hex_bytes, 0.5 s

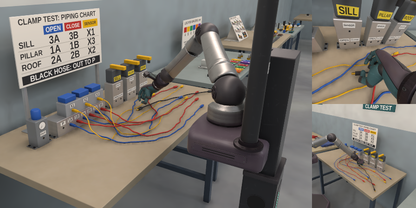R -73 636 1627, -39 90 -18, -42 0 91, 11, tips 17 29 106, 18 66 107, 6 43 74, -10 40 66, -21 39 60. Base. Camera 671, 1 37 93, 100 -2 0

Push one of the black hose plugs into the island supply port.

7CD7D48A59397F2562E8C8007E680E80180F80F8018018178017FF801800800800800800800
